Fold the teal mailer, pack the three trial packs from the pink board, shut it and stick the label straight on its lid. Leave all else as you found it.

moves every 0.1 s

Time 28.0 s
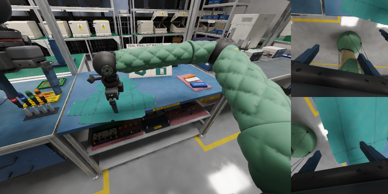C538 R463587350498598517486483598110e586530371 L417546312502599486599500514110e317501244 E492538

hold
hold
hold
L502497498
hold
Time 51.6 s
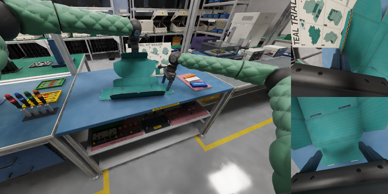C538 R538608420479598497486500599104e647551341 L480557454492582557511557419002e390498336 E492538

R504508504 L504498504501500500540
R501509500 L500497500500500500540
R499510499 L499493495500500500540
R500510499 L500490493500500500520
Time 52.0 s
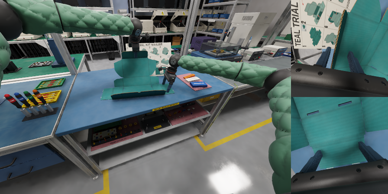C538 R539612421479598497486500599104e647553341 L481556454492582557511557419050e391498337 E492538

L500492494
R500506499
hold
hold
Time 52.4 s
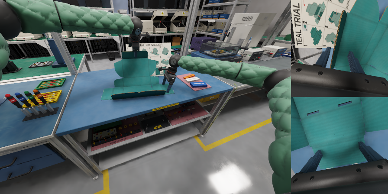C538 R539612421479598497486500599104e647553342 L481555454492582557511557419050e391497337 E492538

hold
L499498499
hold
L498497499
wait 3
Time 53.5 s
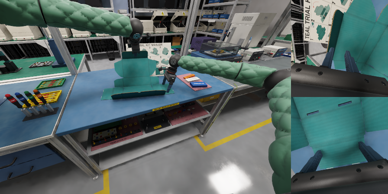C538 R539612421479598497486500599104e647553342 L481551442491571569513570430031e383490329 E492538

R499506499 L475522452494487482500e459517486
L472526451490485479500e456523485
L472527451489484478500e455526484
L473528450489484478500e453529481
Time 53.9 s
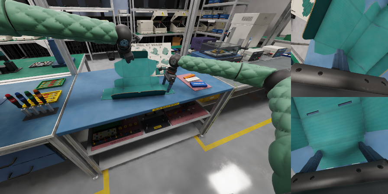C538 R539612421479598497486500599104e648553342 L470561419499579561548554431000e364497321 E492538

L475528452489484478500e456530480
L476529453489483478500e459531479
L478531455489481478500
L479533456489480478500
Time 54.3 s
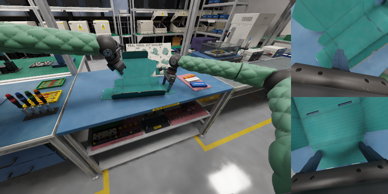C538 R540612422479598497486500599104e648553342 L460573400511586550576525441000e346508311 E492538

L480535457490479478500
L482533458490479479500e466535474
L483534457490478479500e467534471
L484532461491478479500e470534470
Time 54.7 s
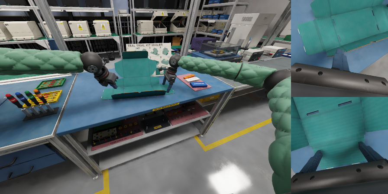C538 R540612422480598497486500599104e648553342 L453588382524587543594491467000e330522299 E492538

L487534472491479479500e475537475
L492535486491479479500e483536484
L499539506492478479500e492537498
L505538519494480480500e501533509
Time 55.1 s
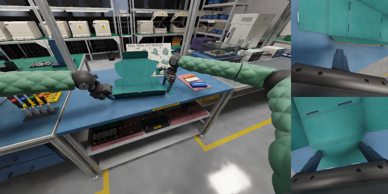C538 R540612422480598497486500599104e648554342 L449601376535584542593463496000e322537291 E492538

L505525517496487487500e503522510
hold
L501498500
hold
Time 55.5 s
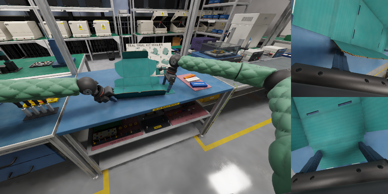C538 R540612422480598497486500599104e648553342 L450610381541580544586450512000e322542292 E492538

hold
Le503492504
Le505481505
Le507476506
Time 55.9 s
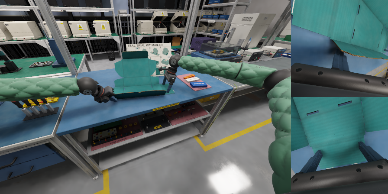C538 R540612422480598497486500599104e648553342 L451610381541580544586450512000e323538293 E492538

Le509476507
Le508477506
Le509475506
Le510474506
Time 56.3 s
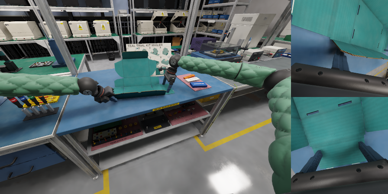C538 R540612422480598497486500599104e648553342 L450610381541580544586450512000e326527294 E492538

Le512473507
Le512474507
Le510480506
hold
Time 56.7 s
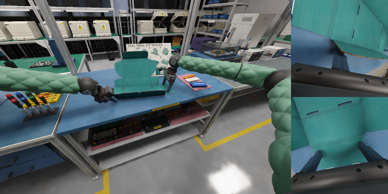C538 R540612422480598497486500599104e648553342 L450610381541580544586450512000e329517295 E492538

hold
hold
hold
R499507499
R499508499 L499499502499501500500
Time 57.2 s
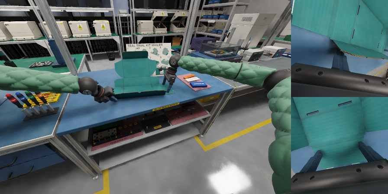C538 R540612422480598497486500599104e648553342 L450610381541580544586450512000e330516295 E492538

L496497516495503500500e502511509
L492495532491505499500e501527514
L500492538487507499500e509526525
L512488536485508499500e523513537
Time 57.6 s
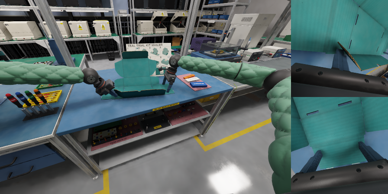C538 R540612422480598497487500599104e648554342 L450608394544585528586451512000e331523300 E492538

L527487528485509501500
L536490519486508502500
L539496506488506503500
L538501496491504505500e536496535
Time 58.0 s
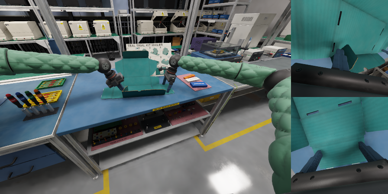C538 R540612422480598497487500599104e648553342 L464605400543590506589457512000e344523316 E492538

L531505488496502505500e528491524
L523507484499500504500e519493515
L511505487e510499508
L503502494
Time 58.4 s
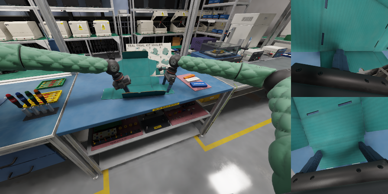C538 R539612422479598497487500599104e648553342 L472608395538592503591462512000e352519323 E492538

L488495507502499497500
L474489517504499495500
L464490514506498493500e472517479
L461495505507497492500e467517472
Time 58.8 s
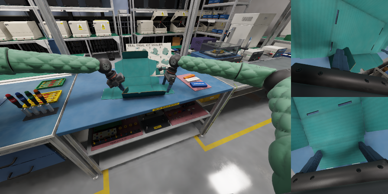C538 R539612422479598497487500599104e648553342 L461605400545589510588454512000e345523317 E492538

L457499507507496492500e468522472
L454502518505497494500e474527478
L454505526504498494500e482528486
L456505531504498494500e487525490
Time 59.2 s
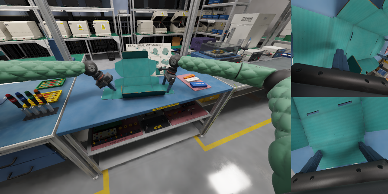C538 R540612422480598497487500599104e648554342 L442607408553583518582445512000e333532306 E492538

L465503538503499494500e496526501
L474502545503499493500e506528514
L484501550503499492500e513528522
L488501553502499492500e518528526
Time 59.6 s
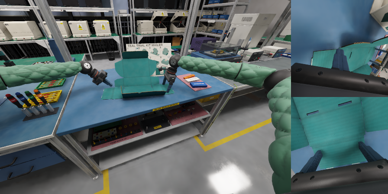C538 R540612422480598497487500599104e648553342 L432608428562576522576435510000e333541308 E492538

L505502542502499492500e521526528
L525503525502499492500e520524525
L528501501502499494500e509513511
L518498480502499497500e496504496
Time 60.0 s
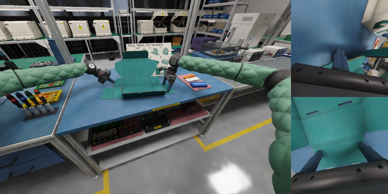C538 R540612421480598497487500599104e648553341 L439609435568569524569428510000e338549315 E492538

L509495467e488496486
L509496465501499500500
L518491470501499503500
L529485475500499508500
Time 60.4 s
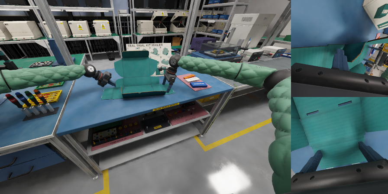C538 R540612422480598497487500599104e648553342 L443607423567569526570429510000e333544308 E492538

L538484484499500513500e524459521
L542489493497500517500e540453534
L540497504495501518500e550460541
L535503512494502518500e556471544
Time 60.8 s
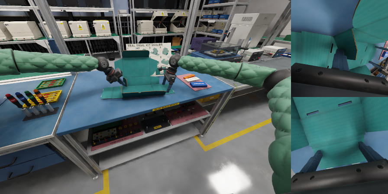C538 R539612422479598497487500599104e648553342 L461604421548585522585449512000e346525319 E492538

L528508518495502515500e552484540
L519511520497501511500
L508508514
L501502504
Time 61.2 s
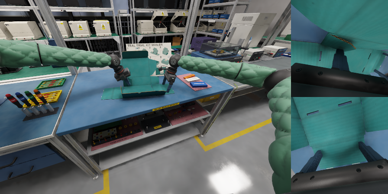C538 R539612421479598497487500599104e647553342 L467607427537591518591461513000e362520330 E492538

L490493489501500497500
L479486477502500494500
L469486476502500491500e461513472
L465492484501500490500e464520474
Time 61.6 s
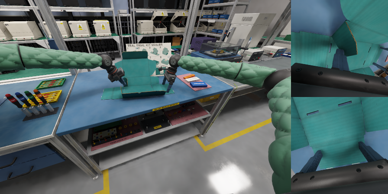C538 R539612422479598497487500599104e648553342 L458603420545587520587452512000e351521322 E492538

L474497493500500493500
hold
L500499499
hold
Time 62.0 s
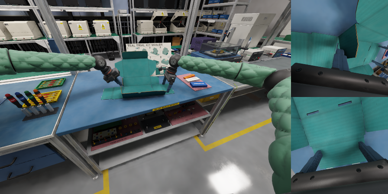C538 R539612422479598497487500599104e648553342 L454603419549585520585449512000e345525317 E492538

hold
hold
hold
L501499500
hold
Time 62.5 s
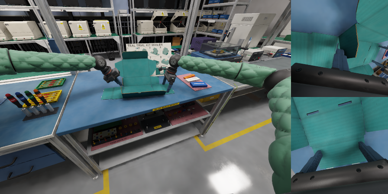C538 R540612422480598497487500599104e648553342 L454603419549585520585449512000e345525317 E492538

hold
L500499499
hold
L491499494500500503535
L470500483499499511500
L452502474497499517540e492478484
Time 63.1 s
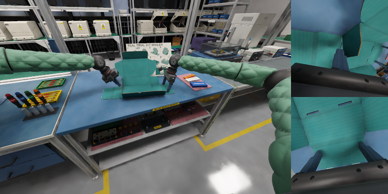C538 R540612421480598497487500599104e648553342 L449603416543588519588455512001e343522314 E492538

L447506473494500520500e496478487
L450510476490502520500e502485496
L452514478487502520500e508487503
L462513482488502517500
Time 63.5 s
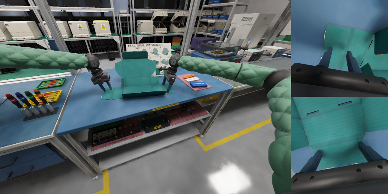C538 R540612422480598497487500599104e648554342 L428608407517598508597482514040e341514309 E492538

L479507489493501510500
L493502496
hold
L500499499500500501500
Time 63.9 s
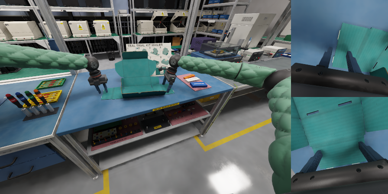C538 R540612422480598497487500599104e648553342 L422610404509600502599491514040e342513309 E492538

hold
hold
L500507502499501500500
L499513503e502519511
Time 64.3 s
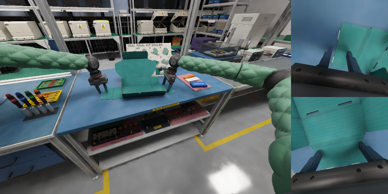C538 R540612422480598497487500599104e648554342 L422611404508600501599492514040e343513310 E492538

L500511502e499523509
L502503500e499517506
L509503501e505511510
L515503501
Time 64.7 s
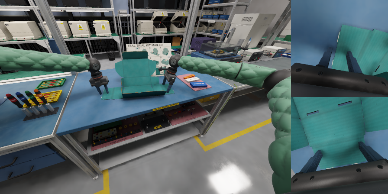C538 R540612422480598497487500599104e648554342 L423613405507600501599493514041e342518312 E492538

L514500501
L508496500
L506490500500501497500
L507483500501501495500
